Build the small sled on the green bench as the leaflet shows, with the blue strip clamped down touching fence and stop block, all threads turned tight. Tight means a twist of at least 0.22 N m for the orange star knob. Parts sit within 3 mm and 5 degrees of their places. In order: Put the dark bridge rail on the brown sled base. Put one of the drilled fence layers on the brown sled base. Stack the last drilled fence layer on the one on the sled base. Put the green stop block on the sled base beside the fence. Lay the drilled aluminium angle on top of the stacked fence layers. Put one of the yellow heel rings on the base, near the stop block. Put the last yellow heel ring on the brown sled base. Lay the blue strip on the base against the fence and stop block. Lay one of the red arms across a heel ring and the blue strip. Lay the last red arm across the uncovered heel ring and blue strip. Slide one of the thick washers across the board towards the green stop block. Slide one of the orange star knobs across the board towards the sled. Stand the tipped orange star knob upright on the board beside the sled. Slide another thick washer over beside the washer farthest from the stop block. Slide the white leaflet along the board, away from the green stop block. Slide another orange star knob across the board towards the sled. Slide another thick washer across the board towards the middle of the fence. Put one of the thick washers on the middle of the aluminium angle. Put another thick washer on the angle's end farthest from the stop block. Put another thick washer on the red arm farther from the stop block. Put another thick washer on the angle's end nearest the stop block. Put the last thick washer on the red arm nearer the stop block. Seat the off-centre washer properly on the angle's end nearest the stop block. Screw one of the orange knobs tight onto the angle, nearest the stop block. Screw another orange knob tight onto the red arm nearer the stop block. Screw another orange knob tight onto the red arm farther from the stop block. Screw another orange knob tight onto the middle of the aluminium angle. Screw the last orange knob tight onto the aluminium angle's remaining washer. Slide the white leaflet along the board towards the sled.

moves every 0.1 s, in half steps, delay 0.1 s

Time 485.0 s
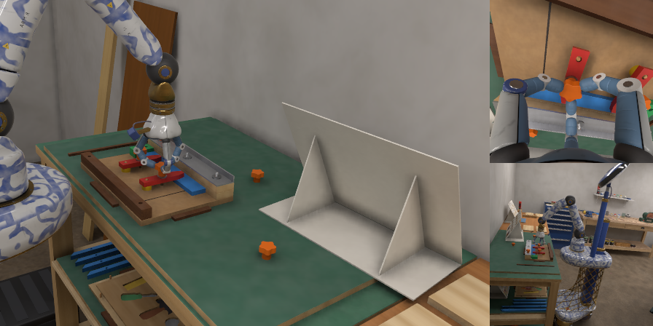C523 R457631532500600500472500596029t500479631i520511631m480511631e403512510

R500500500500614500500
R500500500500614500500
R500500500501616502500
R500500500501614502500
R500500500500614500500e484510531
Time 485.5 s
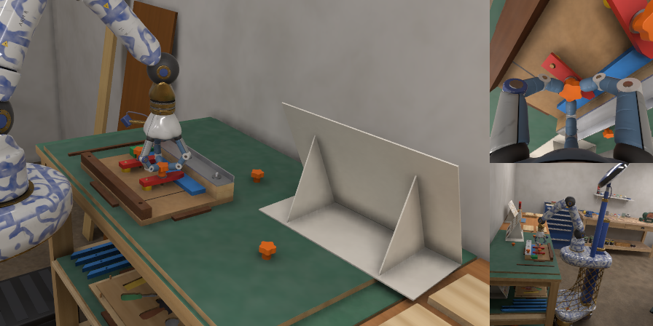C523 R457632532499600500570500571029t500479631i520511631m480511631e400513517

R500500500500614500500
R500500500500614500500
R499500498500614500500
R499500498500614500500e481516537
R499500498500614500500
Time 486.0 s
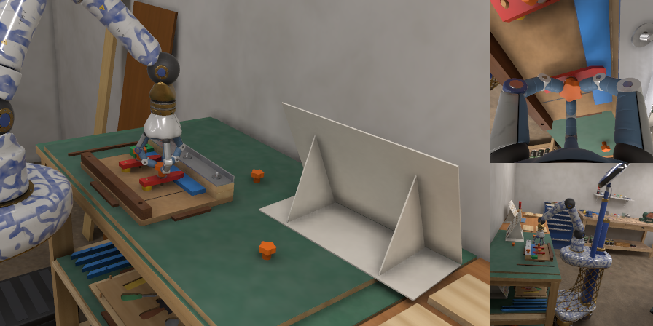C523 R457632532499600500596501474029t500479631i520511631m480511631e396516525

R499500498500612500500
R499500498500612500500
R499500498500614500500e479530546
R499500498498614501500
R499500498498614501500
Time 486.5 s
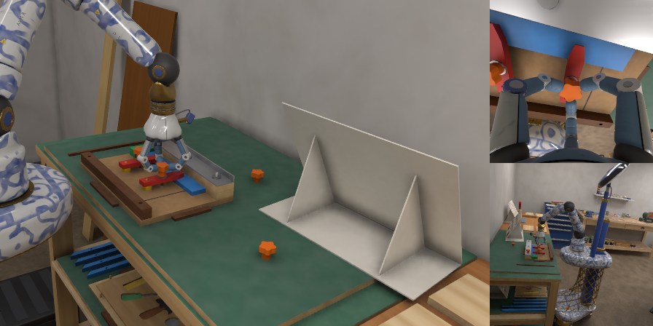C523 R457632532499600501524501403029t500479631i520510631m480511631e391523536

R499500498500614500500
R499500498499614498500
R500500500498606501500i488496494m512495494
R500498500500566500500
R500498500500524500500
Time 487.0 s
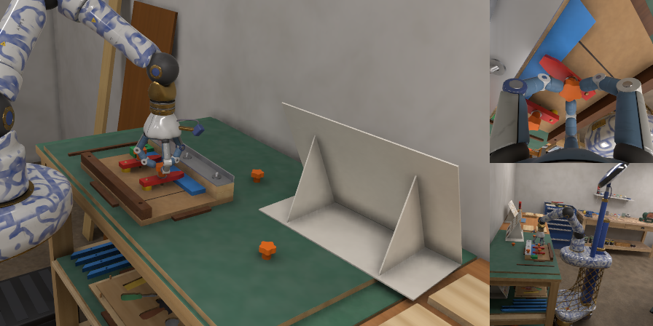C523 R457632532500600500429500430029t500479631i520510631m480511631e387532546

R499500498
hold
hold
hold
R499500498500494500500t500503499i494498497m506497497
R500500500500490500500t500501500i499500500m501500500
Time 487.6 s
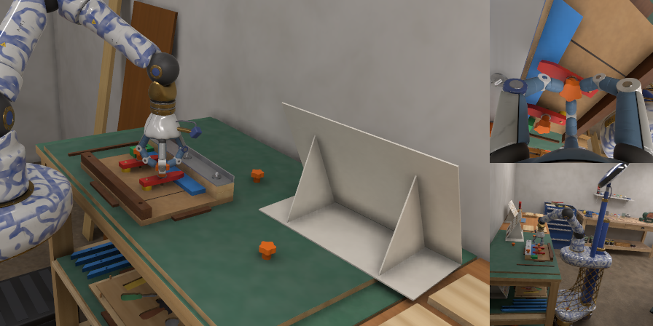C523 R457632532500600500422500438028t500479631i520511632m480511631e387533547

R500500500500490500500t500499500i501500500m499501500
R500500500500488500500t500498500i502501500m499501500
R500500500500484500500t500497500i502501500m499501500
R500500500500478500500t500497500i503501500m498502500e499496498
R500500500500462500500t500495500i504502500m496503500
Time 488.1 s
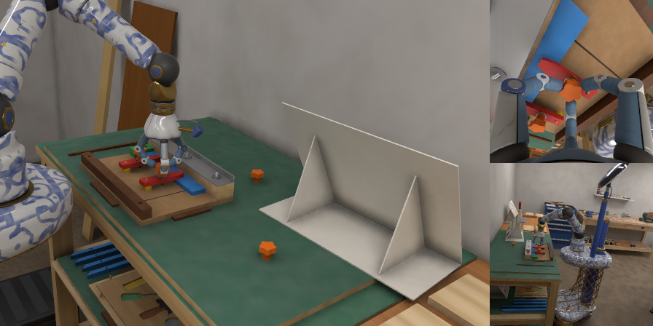C523 R457632532500600500429500430033t500476631i521512632m478512632e387532546

R500500500500440500500t500496501
R500498500500416500500t500497501
R500498500500398500500t500498501
R500498500500390500500i501501500e514468463
R500500500500386500500
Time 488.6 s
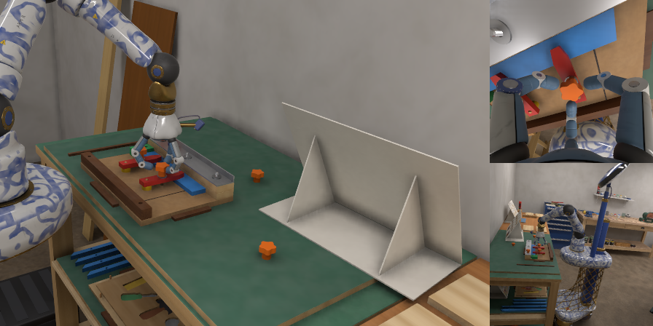C523 R457632532499600500484500401042t500471632i525514632m474515632e389526540

R500500500500386500500
R500498500500388500500
R500498500500388500500e516478462
R500500500500386500500
R500500500500388500500
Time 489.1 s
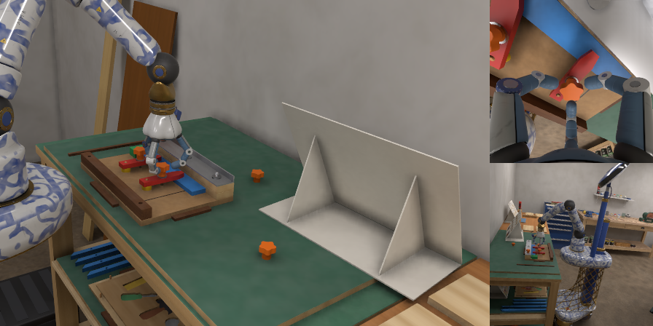C523 R457632532500600500578500438043t500471633i526515632m474515632e394518529

R502498499500388500500
R500498500500388500500
R501500502500386500500e514492474
R500500500500388500500
R500498500500388500500
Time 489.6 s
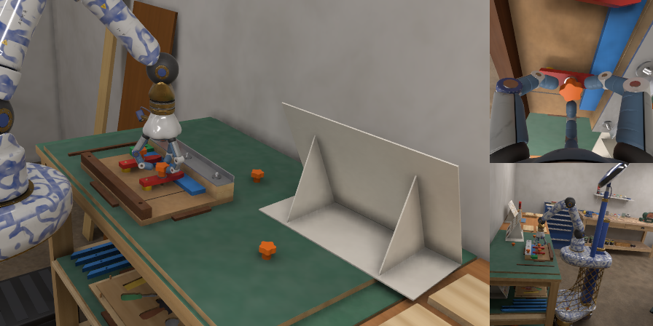C523 R457632532500600500593500537043t500471633i526515632m474515632e398514520

R500498500500386500500
R500500500500388500500
R500500500498388501500
R500500500498388501500
R500500500500388500500e509498484
